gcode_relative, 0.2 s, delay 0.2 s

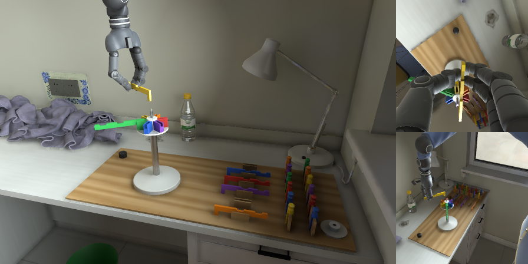R 766 -164 322, 5 -4 -100, 80 -59 7, 0, tips 0 -11 175, 15 11 178, -15 11 178. Base. Camera -56 -614 558, 88 24 -41, 25 -97 -1

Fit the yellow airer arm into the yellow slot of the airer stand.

G91 G1 X-1.0 Y1.8 Z-9.9 A0.1 B0.2 C0.6 S0.0
M100 (thumb) 0.0 -1.9 0.9
M100 (index) 0.0 0.9 0.9
M100 (middle) 0.0 0.7 0.9
